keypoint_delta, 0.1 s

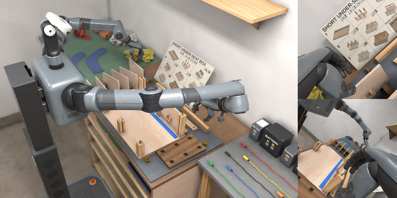R 247 895 1008, -20 95 24, -64 -31 70, 46, tips 17 16 123, 26 78 125, 6 78 125, -13 40 66. L -73 987 1667, 1 100 0, -91 0 -41, 24, tips 17 -26 123, 25 -67 125, 6 -67 124, -14 -68 121. Base. Camera 1196, 0 62 78, 100 -1 0

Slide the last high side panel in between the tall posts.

R501500499496499504502502498t500500500i500500500m500499500r500500500 L500514500505500502496500498t500500500i500500500m500500500r500501500 B500500500
